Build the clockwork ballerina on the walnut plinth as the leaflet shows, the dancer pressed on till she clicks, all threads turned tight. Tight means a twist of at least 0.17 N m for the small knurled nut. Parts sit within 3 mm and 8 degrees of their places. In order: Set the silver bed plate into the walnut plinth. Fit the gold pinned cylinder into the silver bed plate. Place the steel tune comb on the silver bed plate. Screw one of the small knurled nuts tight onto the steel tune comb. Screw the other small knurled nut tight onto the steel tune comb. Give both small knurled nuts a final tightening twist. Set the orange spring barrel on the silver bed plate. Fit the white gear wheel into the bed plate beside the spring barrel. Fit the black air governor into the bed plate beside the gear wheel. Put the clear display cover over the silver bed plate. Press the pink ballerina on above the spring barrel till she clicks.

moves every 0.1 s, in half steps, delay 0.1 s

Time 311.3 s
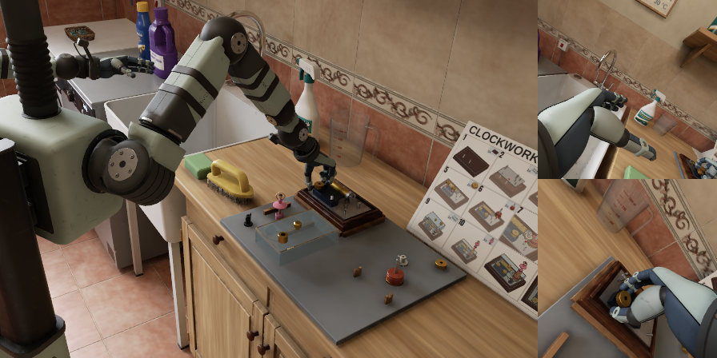C530 R537671537500600499580501560031t513518605i520561605m505561605r492534555e483568495 L415622606593515466466499406081t513510603i518411604m503411605r489410602e304601560

R505500496501394502500
R503500497500394500500
R503500497500394500500
R501500497500396500500
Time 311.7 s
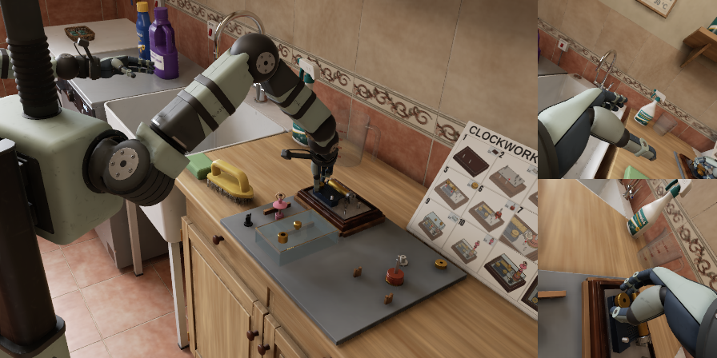C530 R537671538500600500515500599031t513518605i520561605m505561605r492534555e497574485 L415622606593516466466499406081t513510603i518411604m503411605r489410602e304601560

R499500498500398500500
R500500496500412500500
R501500493500450500500
R501500493500484500500
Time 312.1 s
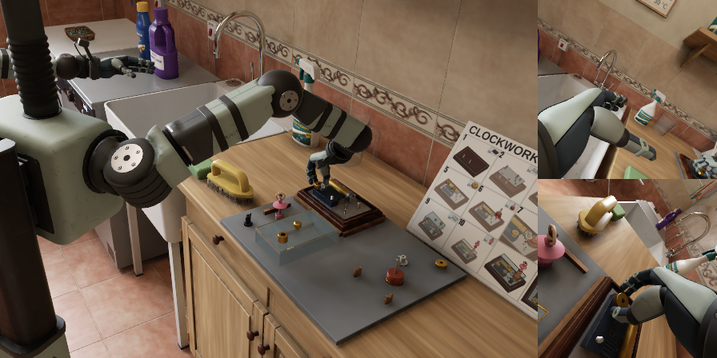C530 R538671538500600500446500584031t513518605i520561605m505561605r492534555e508591483 L416622606593516467466499406081t513510603i518411604m503411605r489410602e304601560

hold
hold
hold
hold
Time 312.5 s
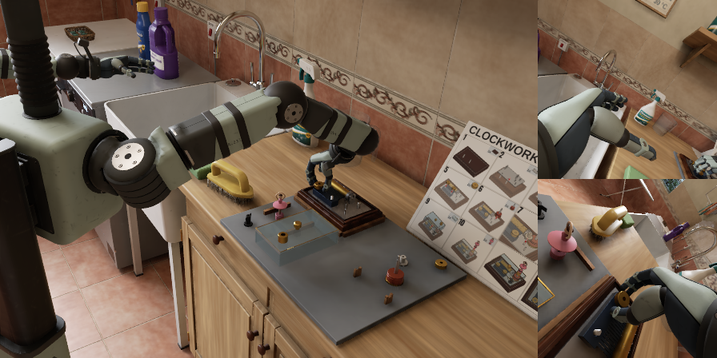C530 R538671538500600500440500580031t513518605i520561605m505561605r492534555e510593482 L415622606593515466466499406081t513510603i518411604m503411605r489410602e304601560

hold
hold
Rt500503500i500498500m500498500
Rt500505500i500496500m500495500
R497498499t500505500i500496500
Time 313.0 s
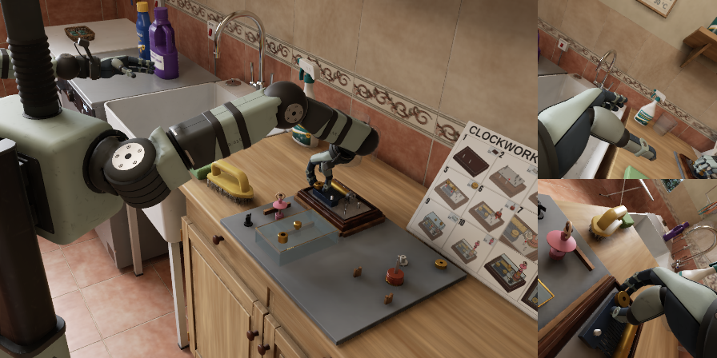C530 R538671538500600500440500580030t513518605i520561605m505561605r492534555e510593482 L416622606593516466466499406081t513510603i518411604m503411605r489410602e304601560

Rt500505500i500496500m500495500
Rt499500500i500496500m500495500
Ri500496500
Ri500496500m501500500
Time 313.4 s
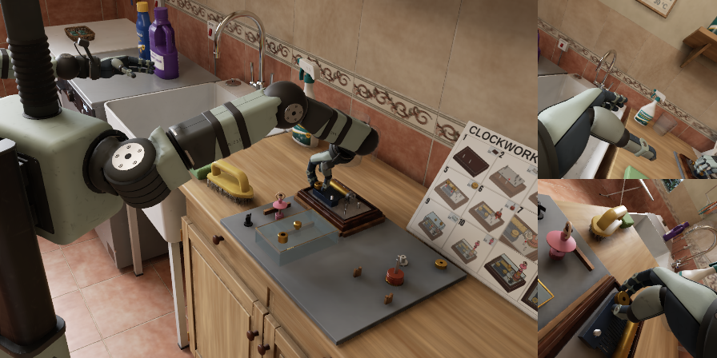C530 R538671538500600500440500580021t513522605i520556605m505556605r492534555e510593482 L416622606593516466466499406081t513510603i518411604m503411605r489410602e304601560

Rt500503499i499500500m500499499
Rt501509498i499498499m500497499r500500499
Rt501514497i499496499m500494498r500500497
Rt501514497i499495499m500494498
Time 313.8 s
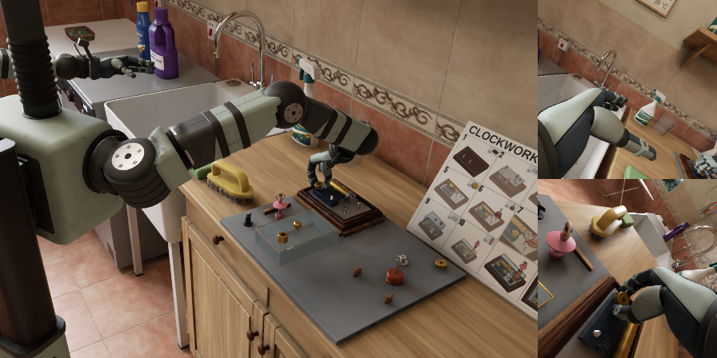C530 R538671538500600500440500580020t513522604i520555605m505555605r492534555e510593483 L415622606593516466466499406081t513510603i518411604m503411605r489410602e304601560

Ri499494499m500493498
Ri499494498r500500498
Rr500500498
R497498499500512500500r500500498
R496498502501550502500t500510497i500496499m500495498r500500498
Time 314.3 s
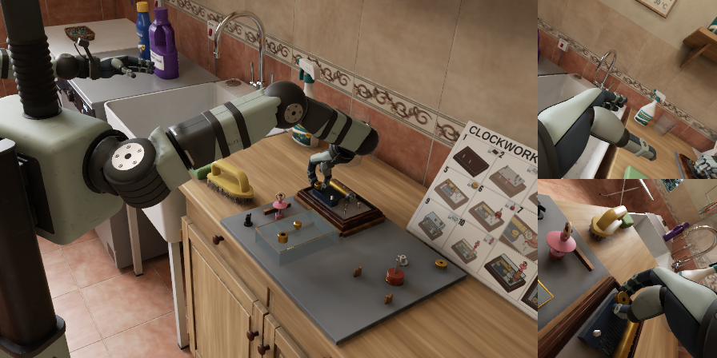C530 R538671538500600500441500580019t513523605i520554605m505554605r492534551e510593482 L415622606593516466466499406081t513510603i518411604m503411605r489410602e304601560

R498496501499586503500r500500498
R497496499500602500500t500512497m499495498r500501498
R497498499499606498500t501513497r500501498
R499498498499606498500t502512497
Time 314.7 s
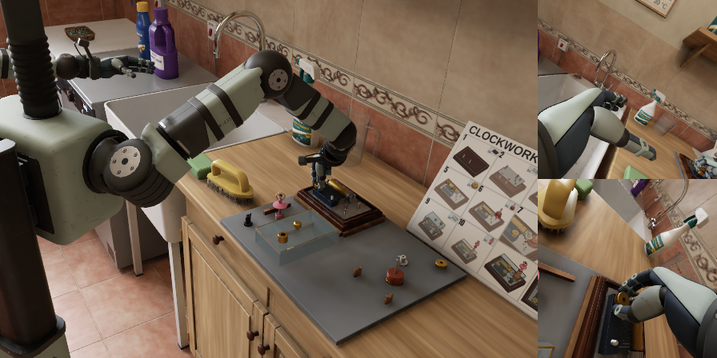C530 R538671538499600500498500600019t512523604i520553605m505554605r492534549e502579484 L415622606593516466466499406081t513510603i518411604m503411605r489410602e304601560

R499498498497604499500t503513497i499496499m500493498r500501499
R499498498498604501500t503514496m500492497r500501499
R497498499500606500500i499495498
R497498499499604498500i499494498r500501499
